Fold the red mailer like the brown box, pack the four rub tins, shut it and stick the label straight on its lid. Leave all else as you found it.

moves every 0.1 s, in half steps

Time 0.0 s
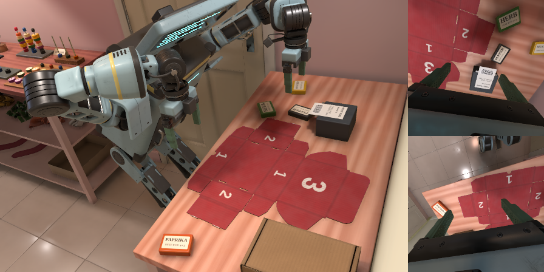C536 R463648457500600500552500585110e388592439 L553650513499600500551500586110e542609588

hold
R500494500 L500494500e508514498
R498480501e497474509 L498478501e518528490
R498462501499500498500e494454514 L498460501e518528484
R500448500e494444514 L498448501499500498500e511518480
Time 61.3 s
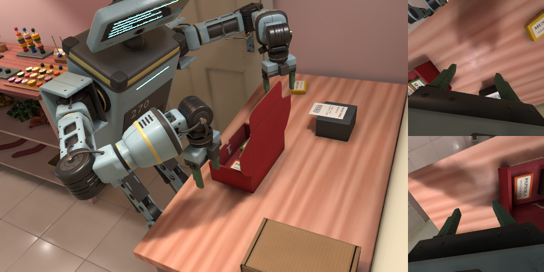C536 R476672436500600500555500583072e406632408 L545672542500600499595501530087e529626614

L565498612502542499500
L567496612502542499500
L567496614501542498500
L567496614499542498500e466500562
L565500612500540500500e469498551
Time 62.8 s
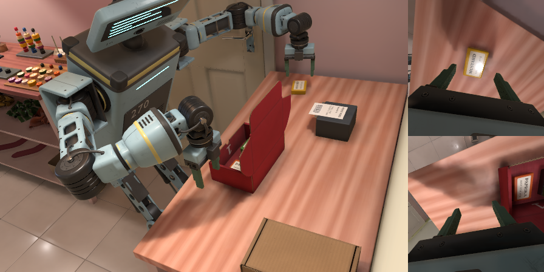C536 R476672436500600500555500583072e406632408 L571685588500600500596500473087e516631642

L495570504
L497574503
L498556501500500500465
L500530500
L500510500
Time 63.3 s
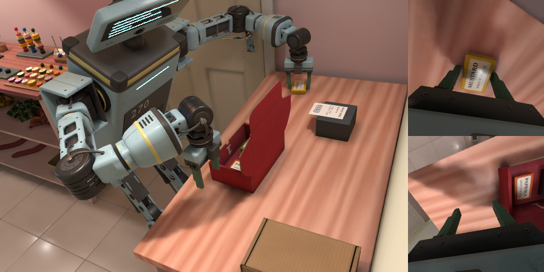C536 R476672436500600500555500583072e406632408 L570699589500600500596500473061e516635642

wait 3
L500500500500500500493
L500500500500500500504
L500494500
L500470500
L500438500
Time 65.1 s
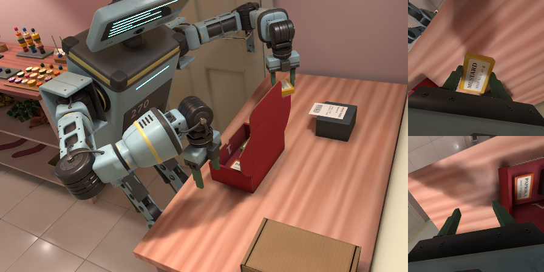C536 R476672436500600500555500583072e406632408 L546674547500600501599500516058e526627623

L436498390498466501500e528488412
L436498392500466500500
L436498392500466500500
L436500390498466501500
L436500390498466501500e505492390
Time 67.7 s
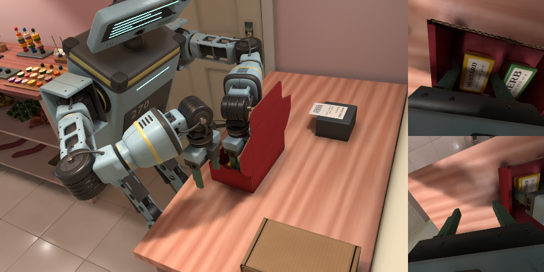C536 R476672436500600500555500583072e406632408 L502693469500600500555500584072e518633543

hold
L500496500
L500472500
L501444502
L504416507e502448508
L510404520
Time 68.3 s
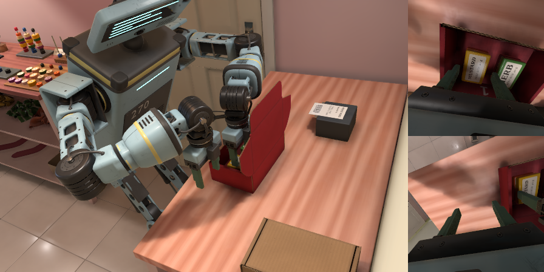C536 R476672436500600500555500583072e406632408 L502682469500600500555500584072e519627544

L528428552
L548468584
L559490601
L557498600e540500601
L545502582e528496586
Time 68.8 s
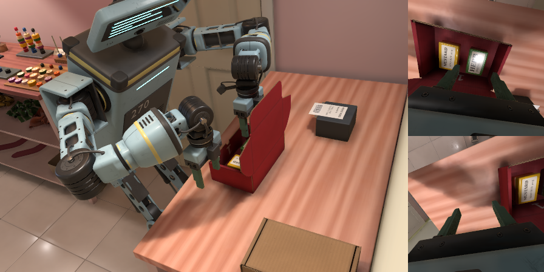C536 R476672436500600500555500583072e406632408 L514672490500600499555501584072e528622566

L532500557
L515500529
L505502509
hold
hold
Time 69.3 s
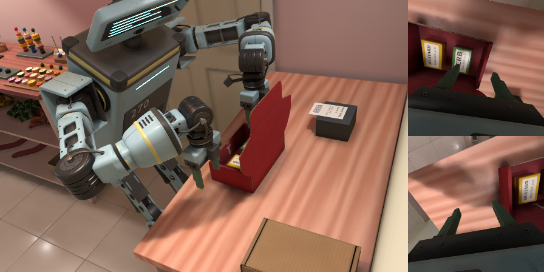C536 R476672436500600500555500583072e405632408 L518672498500600500555500584072e530622574

L500500500 B499500500
B491499500
B479498500
B472497500
B476498500
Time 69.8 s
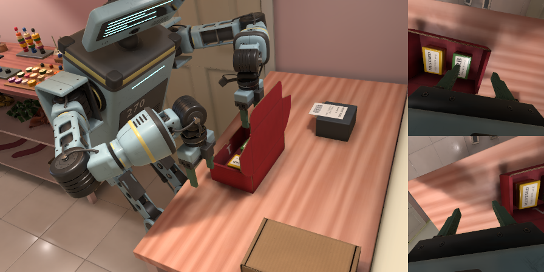C536 R470672440500600500555500583072e399632411 L512672502500600500555500584072e524622577

hold
hold
hold
hold
hold
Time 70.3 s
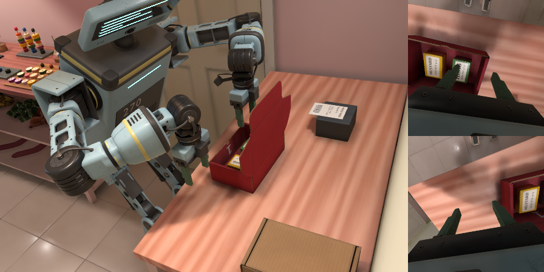C536 R468672441500600500555500583072e397632413 L510672503500600500555500584072e522622578

hold
hold
hold
hold
hold
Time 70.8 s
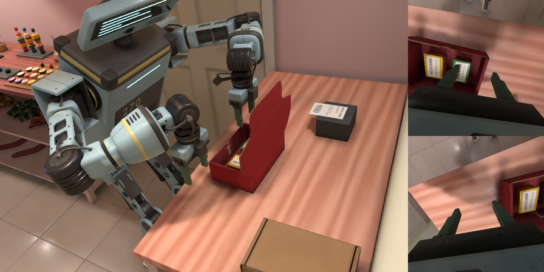C536 R467672441500600500555500583072e397632413 L509672503500600500555500584072e522622578

R510488505500482500466 L511488507500518500466
R522476512499460498500 L525476513498540499500
R535462519501440496500 L538464522498560499500
R542454521501426496500 L543458527498574499500
R543448518499420496500e542470521 L547452526498580499500e505484532
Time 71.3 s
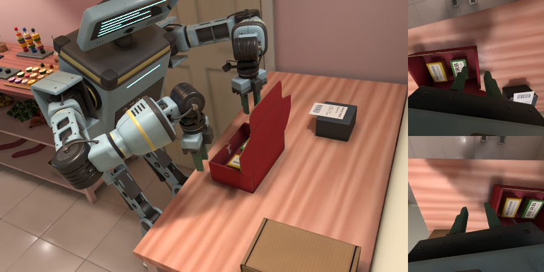C536 R474665444502600501517499598038e404629416 L516665507500600498584501555038e523621584

R544450514499418496500e535454521 L549450523495582497500e502482529
R541448504501418496500e527454519 L546448513495582497500e501484518
R540448494501418496500e529468521 L545448503497582497500e500482500
R536450481501418496500e522468518 L544448493499582496500
R538450472500420494500e520460519 L545448482498580499500
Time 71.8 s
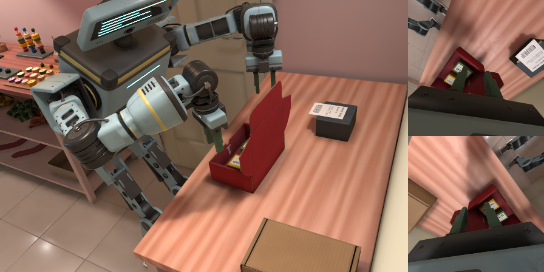C536 R485651444504600504445499583038e412619421 L529651510499600495598500482038e522616587

R547460467498432494500e531466526 L551458468498570499500
R559478466499446496500e548482534 L557478460499554498500
R561494467499468498500 L556492456497530497500
R552512472 L545510462499512498500
R531510486 L524508476
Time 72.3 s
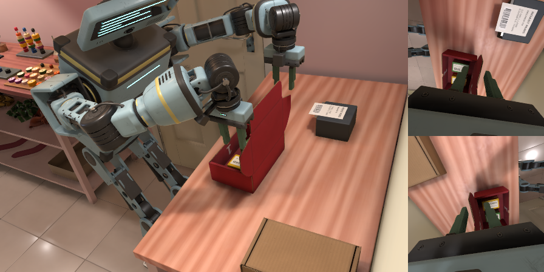C536 R499646436504600506416500555038e423614430 L543646501496600494583500445038e519613573

hold
L500500500
L500500500
R499500498
hold
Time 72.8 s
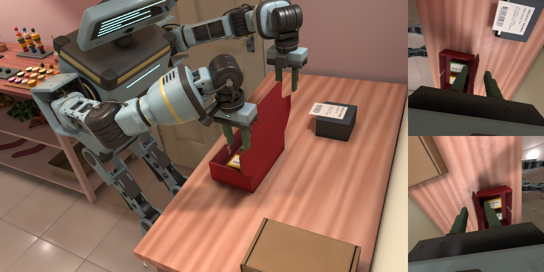C536 R500646436505600505417501555038e424614431 L543646500497600494583499445038e518613571

L499500498
R502500499
hold
hold
hold
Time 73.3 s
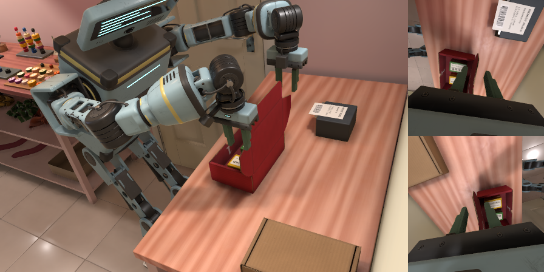C536 R500646435505600505417501555038e424614431 L543646500497600494583499445038e518613571

R502530501500500500492 L501530504500500500492
R504556501500500500480 L502556506500500500480
R504556501 L501558504
R502536501500500500481 L500536500498498501462
R501518502 L498518501
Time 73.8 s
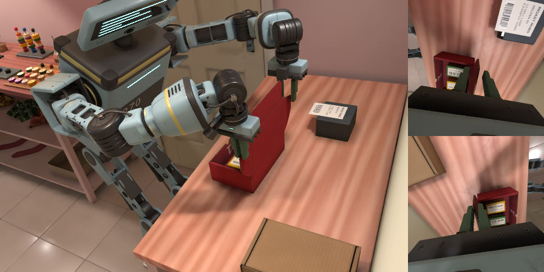C536 R501656436505600505417501555004e424620429 L544657500497600493584499445024e520619574

L498506501500500500500
R500506500
hold
hold
R500506500500504500500 L499502498500496500500
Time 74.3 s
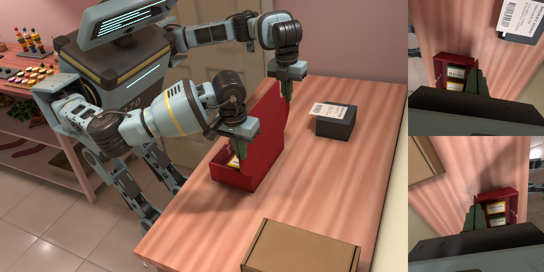C536 R501656436505600505417501555001e424620429 L543657500497600493584499445001e520620574

R493506504500524500500 L492502502500478500500
R487506512500548500500e483498486 L485502506500454500500e504496522
R483506520501570498500e476496482 L475502507498430499500e508494527
R481506527501586496500e473498481 L466502506495414497500e507496531
R486508531500594494500e479500485 L463504501493406496500e506498525
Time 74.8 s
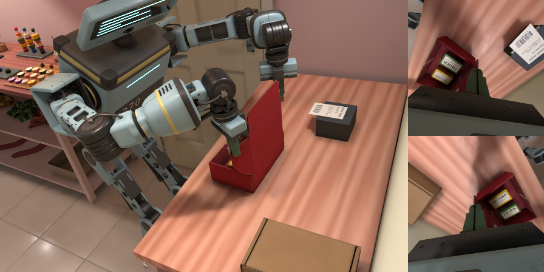C536 R497657441510600501459503591001e418619425 L537658502503600491600497498001e522619580

R491508534500596492500e487498491 L463506494491404497500e503496516
R498510534501596489500e495498497 L465506487489406497500e502496506
R504510534502596487500e502500501 L470508482486406496500e499498498
R509512531501594483500e503498503 L471510479481408493500e499498498
R510514528499588477500 L475512480476414490500e499498498
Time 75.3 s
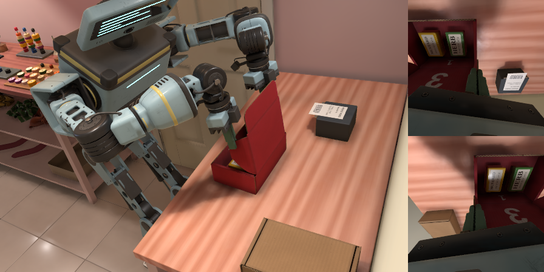C536 R497659451519598489542502591001e417618424 L528659499517598488567498575001e522618581

R503520524495568470500 L478518488472436483500
R492528517486540460500 L482526501469462472500
R484536511477516457500 L484536511468486462500
R483542505470506455500 L488542514468496457500
R484544503468502457500 L489542514468500457500
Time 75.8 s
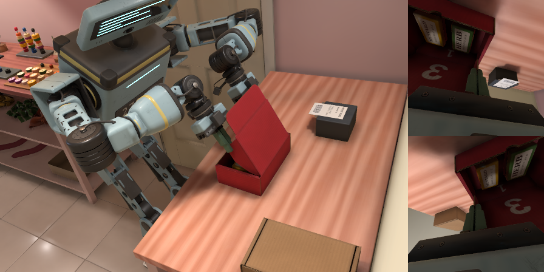C536 R494667456550580467560495580001e412622420 L522667499551580469549503587001e523622586

R485540500472500462500 L493540512472502462500
R489530499479500473500e494520495 L495528510479502473500e502524514
L500514506
hold
hold
R500500494499504498500
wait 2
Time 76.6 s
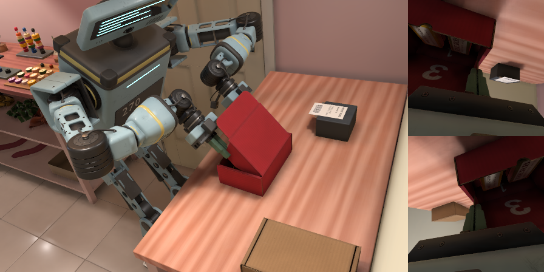C536 R492672457562567460558495582001e410626419 L521672500563567461551504586001e524626588

R500500494499504498520
hold
L502500501
hold
R496494501498498501500
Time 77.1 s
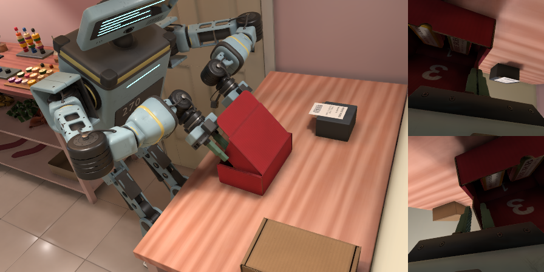C536 R492672456562567459559495581021e410627419 L521672501562567460550504586001e524627589

R487482506497492503500
R479472506490476501500
R475470501480454496500
R476478490472434492500e399490461
R482488482468420491500e373496461
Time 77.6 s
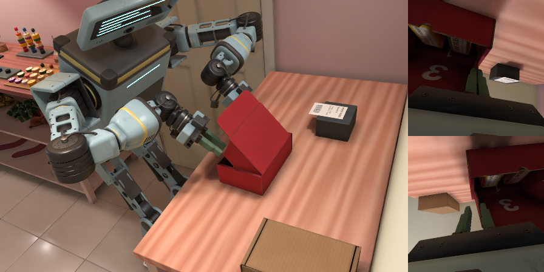C536 R487666456574561472531506595021e396624413 L521672501562567460550504586001e524627589

R490494480466416489540e372502469
R497496484467420489540e397496485
R502496487470426490540
R505496490479444492540
R505498494488466495529
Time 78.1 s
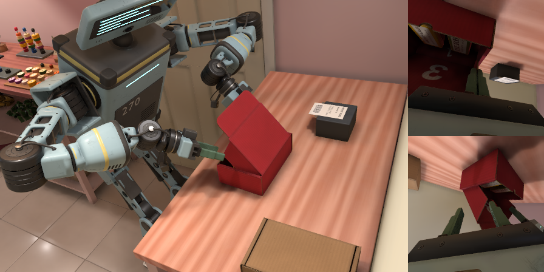C536 R486665452585551513467532589066e373621409 L521672501562568460550504586001e524626589

R506498498491480498500
R506498498493484498500
R506500498493482498500
R504500499493482498500
R504500499493484498500
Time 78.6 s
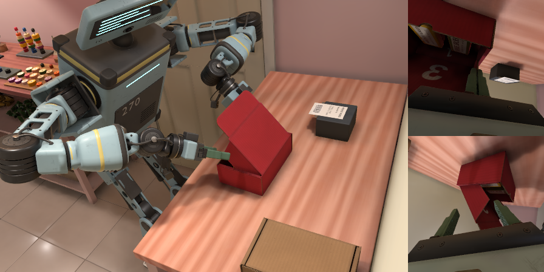C536 R487665451583550524453539579081e373615410 L521672501562567460550504586001e524626589

R502502501494482500500
R506498498493482498500
R510494493492486494500
R507498494493484496500e532436530
R501498498494484500500e521454523
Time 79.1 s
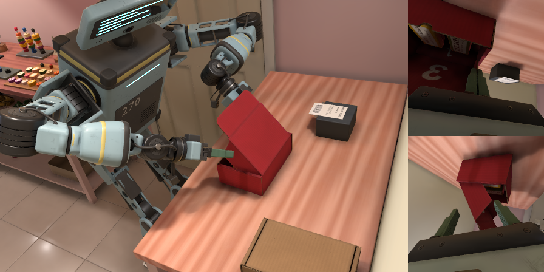C536 R489664450581549533444546569081e379599415 L521672501562567460550504586001e524627589

R498500501494484502500e509482510
R501500498494486500500
R501504498494486500500e506500500
R502500499494488500500
R502502499496488499500
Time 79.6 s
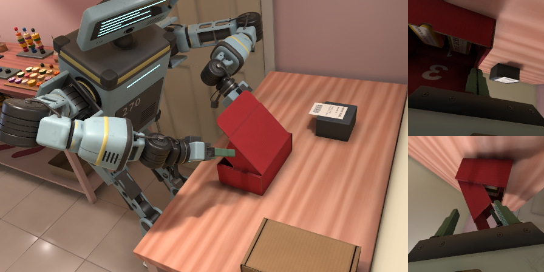C536 R488664450575552541435549558081e382596417 L521672501562567460550504586001e524627589

R504500499495488497500
R503500497495486497500
R503500497495486497500e506502500
R502502499496488499500e506506498
R502502499496488499500
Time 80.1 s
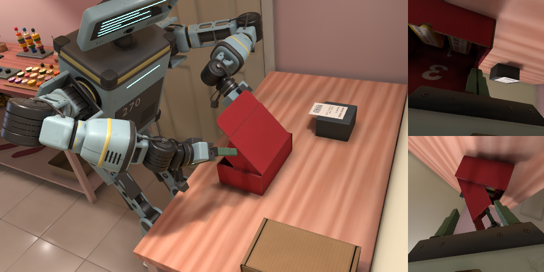C536 R489664449571552547430553547081e384597417 L521672501562567460550504586001e524627589

R504500499493488498500
R503500497493486498500e506506498
R502500499496486499500
R519514509495484497500e524524495
R542534527493480496500e553546495
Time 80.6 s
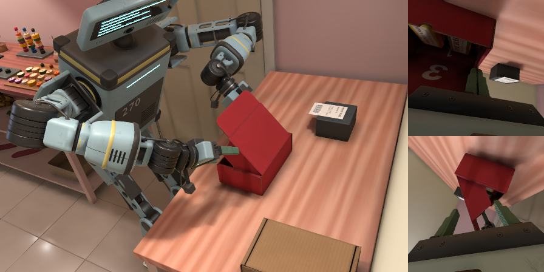C536 R491665450565554554425556535081e387600417 L521672501562567460550504586001e524627589

R550544535493484498500e558550497
R543538533e551536504 L502500499498502501520
R525528522e532524503
R509522510
R501518502 L492492507499500498500
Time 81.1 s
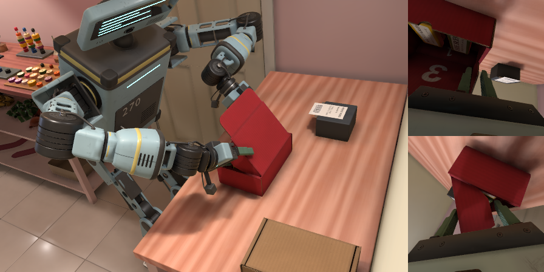C536 R500674456562554556424558528081e398608417 L521672501562567460551505586021e524627589

L482480516503500497500
L494474543513516496500
L518474576526536496534
L537460576534548496500e488456622
Re500500500 L546436549538552495500e480438594
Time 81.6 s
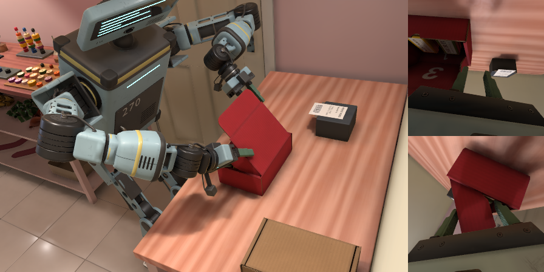C536 R500675456562554556424558528081e398609416 L523665514555572458568489572043e523620607

L543420512539554497500e481438547
L536412473543558496500e488438487
L523414437544564495500e494440431
L504424409546566495500e493442392
L488440395546566495500e485450365
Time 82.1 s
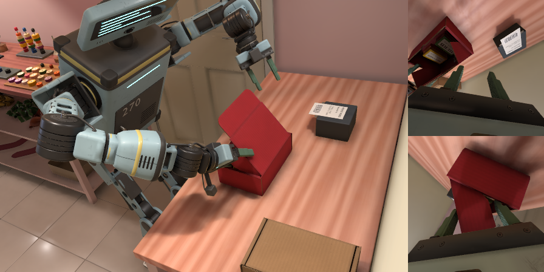C536 R500675456562554556424558528081e398609416 L531643505535586464594469517055e519604600

L459468391546566495500e475464353
L438494395544566493500e465478354
L428514411540560494500e458488366
L429528436532548495500
L432548481518526499500
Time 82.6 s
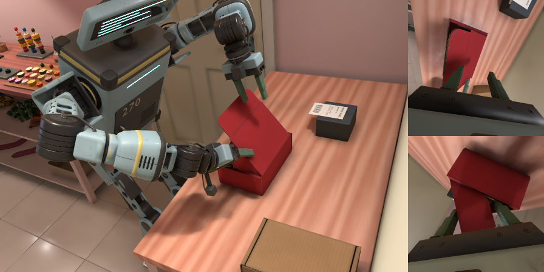C536 R500675456562554557424558528081e398609417 L515642480523596484583472453055e511598564

L439564520509508503500
L460558527504502507500
L479552515505500511500
L493554506508500512500e507524496
L501554502510500512497
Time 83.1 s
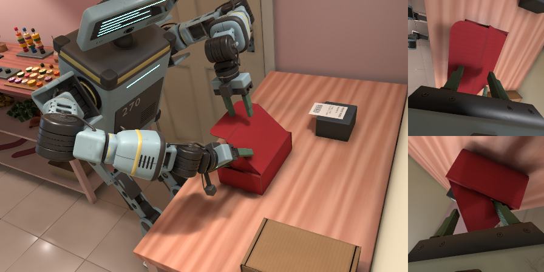C536 R500675457562554557424558528081e398609416 L506656483516598489583480448055e513604563

L506550498507500510500
L511544495505500509500
L516538491504500505500
L519530488502500501491
L519526488
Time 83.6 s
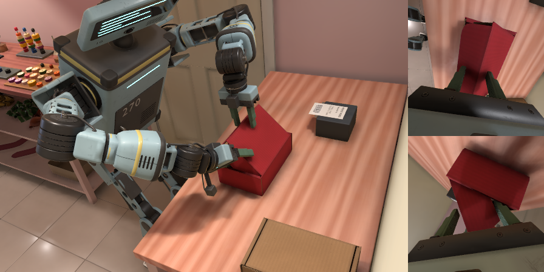C536 R500675456562554556424559528080e398610416 L508663481511599493584487447044e513609560

L516530491
L513526494
hold
L506518498
hold
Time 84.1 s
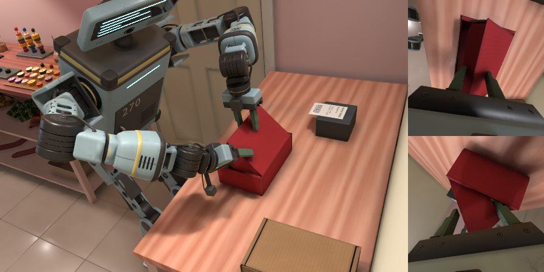C536 R500675456562554556424559528080e398610416 L510666480510599493584488447043e513611560

R499500498 L502516501500498500497
R499496498 L501518502
R492488494 L495520506502500501500
R473466479
R450446459501502502460e436474488 L496524507502500499500
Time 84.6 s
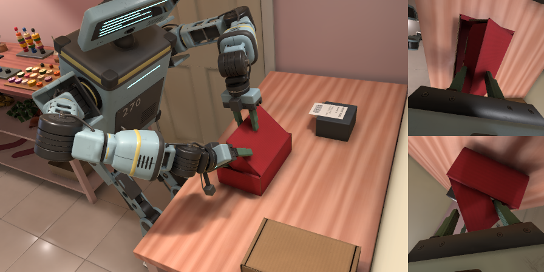C536 R498674456562554556424558528081e396608416 L510665480512599492584486447042e513611560

R442438446501502502460e422484484 L493534511495500491500
R446442445500500500466e423494485 L489544512490500482500
R447460449e430504488 L494536508485498477500
R453464454e436510490 L496536507485498477500
R473478473e465510494 L500534506487500477500
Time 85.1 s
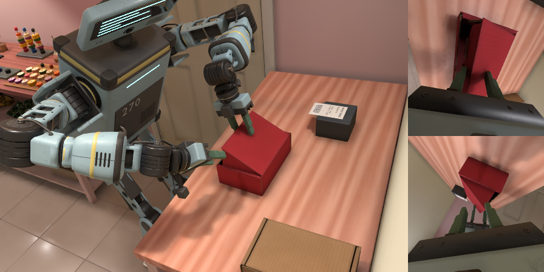C536 R483660442563555556424558528040e375607412 L507673482528594481580466450041e515611564

L500530506491500484507
L500520506507500508500
L499510504519500530513
L496506507522498533500
L492504507516500526508e499506490
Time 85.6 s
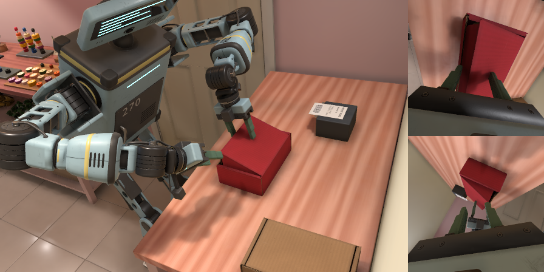C536 R482660441562555556424558528040e374608412 L506676483520597487582476448061e515613563

L488516510511500517500e498506492
L490524507e501512496
L492530507503500503500
L493534506
L497530503
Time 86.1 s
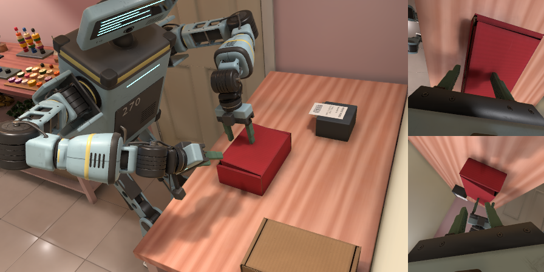C536 R482660441562555556424558528040e374608412 L504681485513599492583485447069e516616562

L497526503501498502503
L499516502
L501496504501500502486
L508446506500500500500
L525404515496500495500
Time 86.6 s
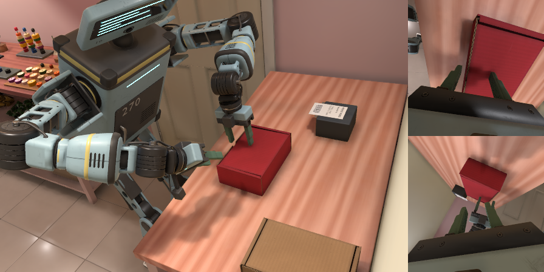C536 R482660441562555556424558528040e374608412 L504680485512599492583485447056e516616563

L562418540483502478500e517452576
L598456563470502463500e527466617
L615478576465502458500
L617480576465504458500
L615482576465504458500
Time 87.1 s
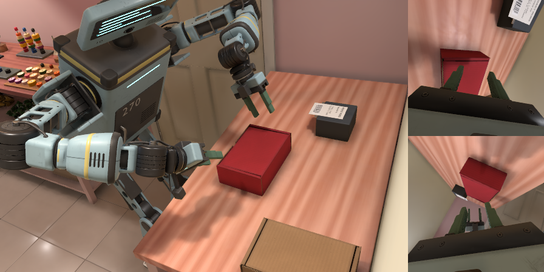C536 R482659441562555556424558528040e374608412 L528666501541586468572448454055e521610593

L612480575465504458500
L610480576465504458500e486542636
L610486576465502460500e477548626
Re502502499 L602512570468502462500e475562604
L582540557474502468500
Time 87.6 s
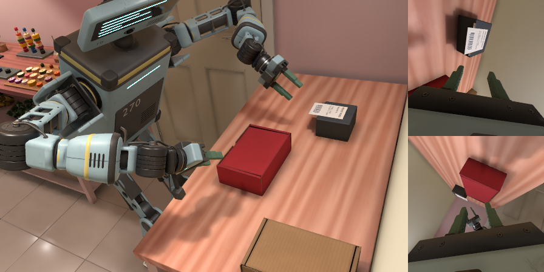C536 R482660441562555556424558528040e374608412 L557664522566551445545414474055e517623628

L548558534486502481500
L516562512
L502536499
hold
hold
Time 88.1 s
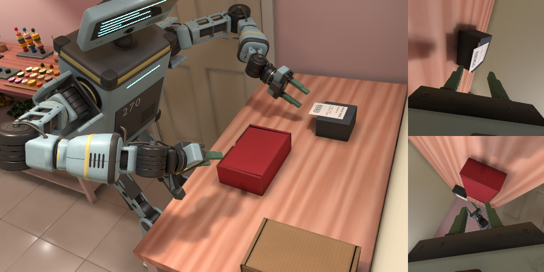C536 R482660441562555556424558528040e374608412 L563675526569542441537410479055e516631632

R500500500
hold
R504502501501502504490 L503504497
R520508511503508516500 L518522490
R537514520502512527500e558476514 L533538484
R547518526503514532500e572478518 L539532482
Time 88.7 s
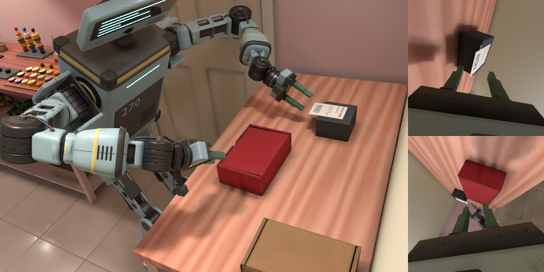C536 R486661443559560554419550532030e380605413 L566679525569542441537410479055e517633629

R547518526504514534500e576476523 L536512481499500498500
R543516527504514534500e577478527 L525498486
R543516527504516534500e576486530 L514496492500500500460
R543518527504516534500e576494532 L507498496500498500460
R545516526503514532500e575500534 L503498497500500500460
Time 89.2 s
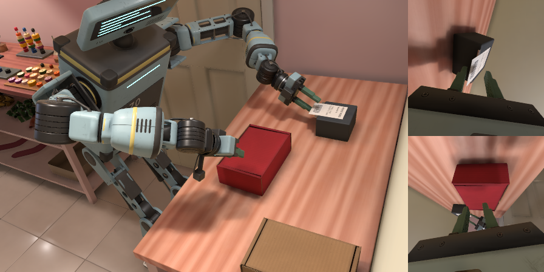C536 R498666450544575549413521546030e401601421 L573680521570541441537409479033e519633624

R543516525503514532500e571506535 L500498500500500500467
R538514524505514530500e566514532
R524506516503508518500
L498498501
L498482501
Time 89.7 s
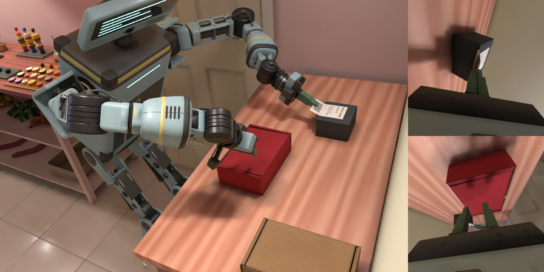C536 R506669455532582548415502553030e414603427 L573680521570541441537409479000e519633624

L499458502
L493426506e494460514
L482404503e492448515
L451412483499500498500
L423438460499502498500
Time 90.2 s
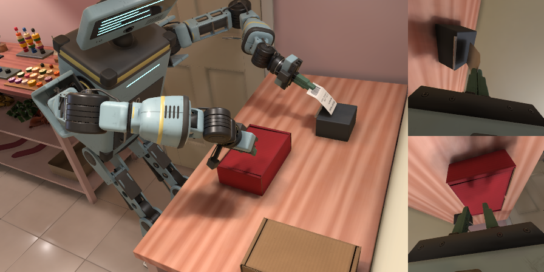C536 R506668455532582548415502553030e414602427 L568661521570541441536409480000e518624627

L403472439499502498500
L393496428497502497500e522492427
L387510423497502497500
L387510423496502495500
L388510425e513504383
